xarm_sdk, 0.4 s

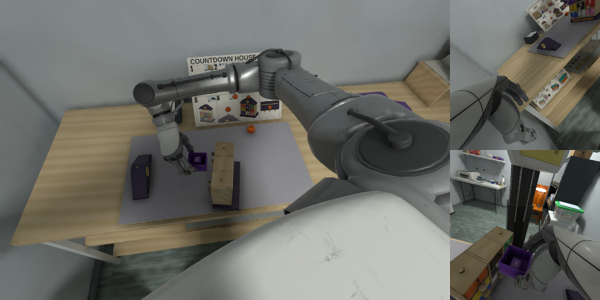R 472 -144 180, -22 -33 -92, -83 55 0, 45, tips 13 19 134, 26 80 135, 7 80 135, -11 47 60. L 474 496 141, 0 0 -100, -77 64 0, 59, tips 12 -13 134, 26 -88 136, 7 -89 136, -11 -43 71. Base. Head -33 55. Camera 116 -35 757, 47 -32 -82, -55 -84 0
right.set_servo_cartesian([471.8, -143.7, 179.8, 179.9, -23.0, -123.4])
right.set_gripper_position(365)
right.move_thumb(13.4, 19.1, 133.9)
right.move_index(25.5, 79.9, 135.3)
right.move_middle(7.0, 79.7, 135.2)
right.move_ring(-10.7, 47.0, 60.2)
left.set_servo_cartesian([474.0, 496.5, 140.8, 179.9, -0.2, -130.0])
left.set_gripper_position(488)
left.move_thumb(12.4, -13.1, 134.2)
left.move_index(25.8, -88.5, 135.6)
left.move_middle(7.0, -89.0, 135.8)
left.move_ring(-10.7, -43.3, 71.2)
base.move(0.0, 0.0, 0.0)
head.move(-33.3, 55.1)

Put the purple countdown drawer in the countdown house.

right.set_servo_cartesian([465.2, -148.6, 153.5, 180.2, -28.5, -122.1])
right.set_gripper_position(243)
right.move_thumb(13.9, 43.1, 128.8)
right.move_index(24.5, 69.5, 133.6)
right.move_middle(6.5, 68.0, 131.5)
left.set_servo_cartesian([473.8, 495.4, 141.6, 179.9, -0.1, -130.0])
left.move_thumb(12.3, -13.3, 134.2)
left.move_index(25.8, -88.4, 135.4)
left.move_middle(7.0, -88.5, 135.8)
left.move_ring(-10.6, -43.3, 71.4)
